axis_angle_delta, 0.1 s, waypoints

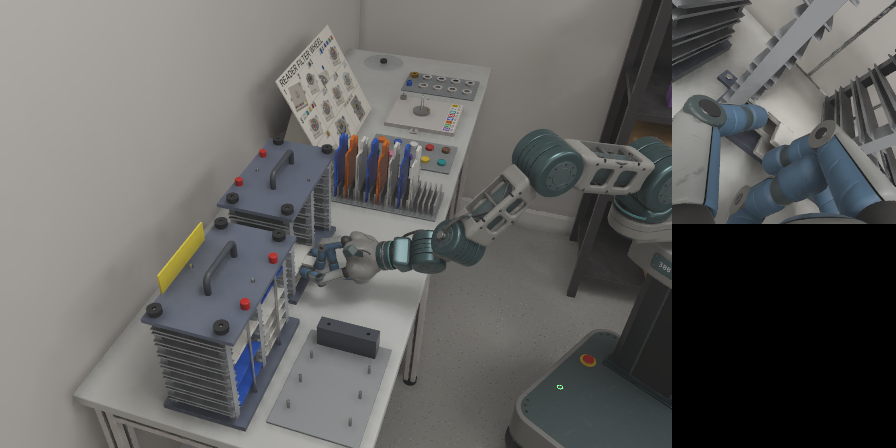R 709 -527 65, 49 -80 -35, -85 -52 -1, 46, tips 0 -34 157, -13 0 136, 0 31 156, 23 0 98. Base. Camera 1333 257 951, -52 -59 -62, -75 66 1

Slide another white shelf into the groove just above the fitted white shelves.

position: 0.0 0.1 0.0; rotation: -0.46 0.79 0.40 0.3; gripper: 4.3; thumb: 0.0 0.0 0.1; index: -0.4 0.0 -0.3; middle: 0.0 -0.1 0.1; ring: 0.0 0.0 0.0
base: 0.0 0.0 0.0
